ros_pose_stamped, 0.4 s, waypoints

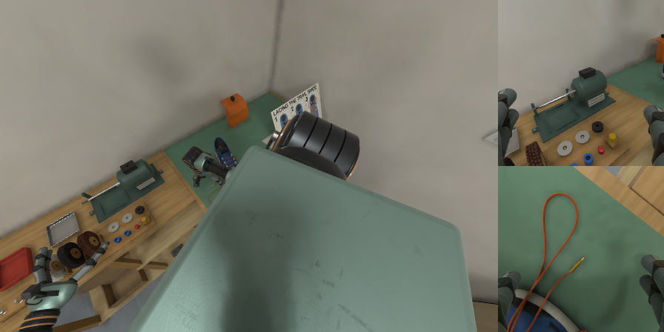R 458 -323 863, -4 -6 -100, 96 27 -5, 125, tips 0 -72 146, 12 70 147, -12 70 147. L 589 134 1075, 62 -76 -19, -78 -59 -20, 126, tips 0 75 145, 12 -74 147, -12 -74 147. Base. Head -62 57. Camera 86 -62 1649, 25 -48 -84, -89 -46 0
right_pose: {position: {x: 0.4583, y: -0.3226, z: 0.8634}, orientation: {x: 0.602, y: 0.798, z: -0.035, w: 0.002}}
right_gripper: {position: 0.1251}
right_thumb: {thumb_x: 0.0000, thumb_y: -0.0722, thumb_z: 0.1459}
right_index: {index_x: 0.0115, index_y: 0.0698, index_z: 0.1469}
right_middle: {middle_x: -0.0115, middle_y: 0.0702, middle_z: 0.1470}
left_pose: {position: {x: 0.5885, y: 0.1341, z: 1.0749}, orientation: {x: 0.658, y: -0.403, z: 0.599, w: 0.212}}
left_gripper: {position: 0.1261}
left_thumb: {thumb_x: 0.0000, thumb_y: 0.0751, thumb_z: 0.1454}
left_index: {index_x: 0.0115, index_y: -0.0741, index_z: 0.1465}
left_middle: {middle_x: -0.0115, middle_y: -0.0741, middle_z: 0.1465}
base: {forward: 0.0000, left: 0.0000, turn_left: 0.000}
head: {pan: -1.089, tilt: 0.998}

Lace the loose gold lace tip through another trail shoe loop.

right_pose: {position: {x: 0.4547, y: -0.3298, z: 0.8623}, orientation: {x: 0.748, y: 0.663, z: -0.024, w: 0.008}}
right_gripper: {position: 0.0921}
right_thumb: {thumb_x: 0.0000, thumb_y: -0.0569, thumb_z: 0.1459}
right_index: {index_x: 0.0115, index_y: 0.0507, index_z: 0.1470}
right_middle: {middle_x: -0.0115, middle_y: 0.0508, middle_z: 0.1470}
left_pose: {position: {x: 0.5885, y: 0.1340, z: 1.0749}, orientation: {x: 0.658, y: -0.403, z: 0.599, w: 0.212}}
head: {pan: -1.087, tilt: 0.999}
